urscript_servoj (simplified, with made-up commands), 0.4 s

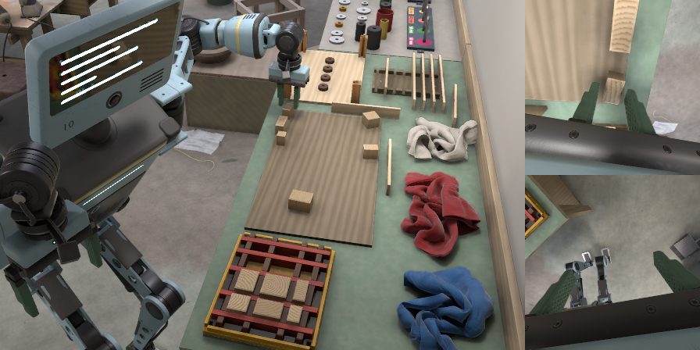R joints 22 137 43 106 139 -94 42, 414 -278 272, 0 0 -100, 0 -100 0, 110. L joints 114 129 -74 108 99 -93 -94, 191 658 57, 1 0 -100, -97 -26 -1, 36. Torso joints 259. Base. Camera 999 -546 930, -47 63 -62, 80 60 -1
right: servoj([0.3804, 2.3844, 0.7437, 1.8518, 2.4250, -1.6348, 0.7268])
right: rq_move(0)
left: servoj([1.9871, 2.2453, -1.2987, 1.8852, 1.7365, -1.6217, -1.6455])
left: rq_move(171)
set_torso([0.259])
set_base([0.000, 0.000, 0.0000])

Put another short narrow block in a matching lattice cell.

right: servoj([0.3788, 2.3839, 0.7428, 1.8539, 2.4240, -1.6325, 0.7273])
left: servoj([2.0118, 2.2468, -1.3475, 1.8961, 1.7132, -1.5989, -1.6438])
left: rq_move(249)
set_torso([0.260])
